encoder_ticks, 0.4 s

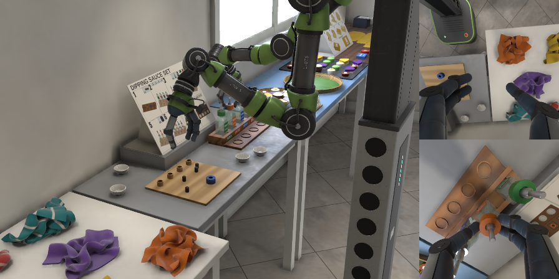R joints 8 35 46 -31 -102 -56, 619 -342 146, 4 3 -100, 67 74 5, 28, tips 0 -23 145, 12 23 146, -12 22 146. L joints 20 -4 129 -35 -100 -134, 388 399 312, 0 0 -100, 17 99 0, 59, tips 0 38 145, 12 -38 146, -12 -38 146. Torso joints 807. Base. Camera -435 1652 968, 46 -79 -40, -87 -50 -1
2134,2449,2569,1697,891,1408,28,0,-23,145,12,23,146,-12,22,146,2277,2000,3516,1654,911,528,59,0,38,145,12,-38,146,-12,-38,146,807,0,0,2048

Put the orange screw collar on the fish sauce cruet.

2153,2511,2458,1808,820,1651,13,0,-14,142,12,16,144,-12,15,144,2278,1999,3517,1654,912,527,59,0,38,145,12,-38,147,-12,-38,147,807,0,0,2048
